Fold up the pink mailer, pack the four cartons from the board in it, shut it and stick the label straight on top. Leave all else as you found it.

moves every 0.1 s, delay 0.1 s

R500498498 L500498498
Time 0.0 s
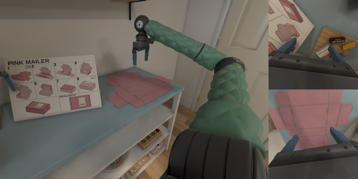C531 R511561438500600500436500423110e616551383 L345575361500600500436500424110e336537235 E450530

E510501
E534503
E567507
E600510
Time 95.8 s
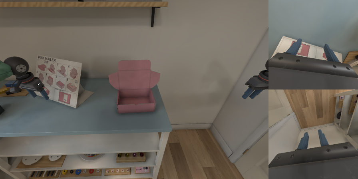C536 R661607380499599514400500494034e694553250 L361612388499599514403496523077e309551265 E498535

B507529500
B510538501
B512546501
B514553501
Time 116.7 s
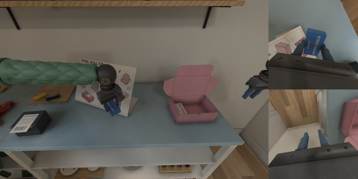C536 R660607379499599514400500494034e694553249 L474612364499599515416507446053e349543329 E498535

L566499483499514502500e565498544
L567499491500512501500e567500540
L567499502500509500500e567502535
L568499511500507500500e571504532
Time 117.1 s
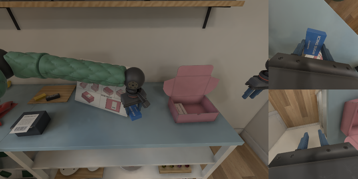C536 R660607379499599514400500494034e694553249 L502613359499599514407504463053e374541347 E498535

L567499517500506500500e569503527
L566499518501506500500
L566500519501506500500
L565499519501506500500e569505514
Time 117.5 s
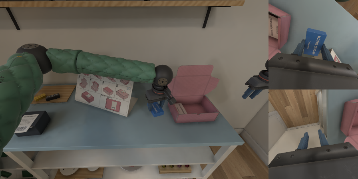C536 R660607379499599514400500494034e693553249 L531613366499599513404503472053e403541358 E498535

L566499520501506500500e570504510
L565498520501506500500e571508507
L565499519501506500500e569509503
L566498519501506500500e571507499
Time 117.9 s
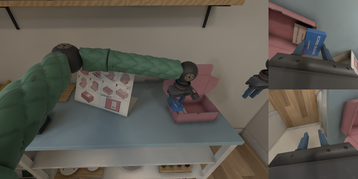C536 R659607379499599514400500494034e693553249 L560614374499599513402501481053e431543362 E498535

L565500520501506500500e573512496
L566497521501506500500e574512492
L566499520501506500500e575512487
L560500518501506500500e570511483
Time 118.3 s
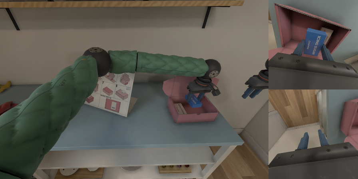C536 R659607379499599514400500494034e693553249 L589614382498599513401500490053e460545361 E498535

L536498512
L512497505
hold
hold
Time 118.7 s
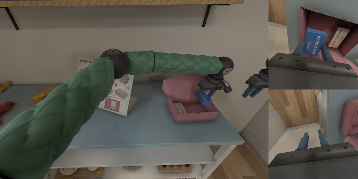C536 R658606379499599514400500493034e692553249 L602613386499599514400500494053e477546356 E498535

hold
hold
L500498499
L499497499
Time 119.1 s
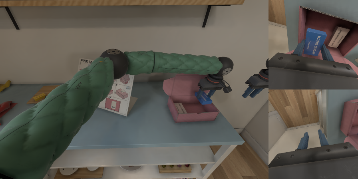C536 R659606379499599514400500494034e693553249 L602613387499599514400500494053e478546356 E498535

hold
hold
hold
hold
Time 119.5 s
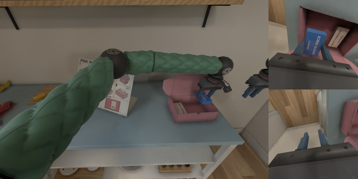C536 R659606379499599514400500494034e692553249 L602613387499599514400500494053e477546356 E498535

L499506503
L499515507
L499526507
L499534504
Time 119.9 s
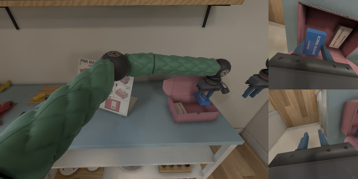C536 R659606379499599514400500494034e692553249 L602618389499599514400500493053e478548357 E498535

L499536501e511524497
L499531500e511520496
L499522499
L499513498
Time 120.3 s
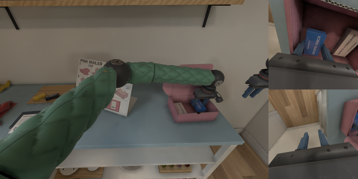C536 R659606379499599514400500494034e692553249 L602633390499599514400500494053e479556356 E498535

L499508498
L499504499500500500510
L499501499500500500507
hold
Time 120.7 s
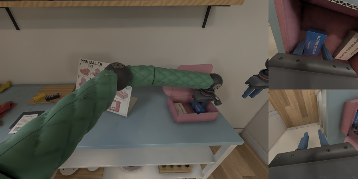C536 R659606379499599514400500494034e692553249 L602637390499599514400500494056e479559356 E498535

hold
L499495499
L499483499
L498469498
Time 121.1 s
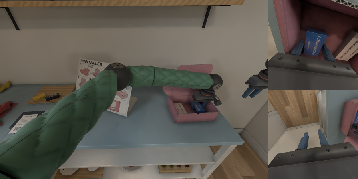C536 R659606379499599514400500494034e692553249 L602637390499599514400500494060e479560356 E498535

Re499498506 L497451494e503478499
L492441489e496469500
L473451483e477474505
L451471481500498500500e455485510
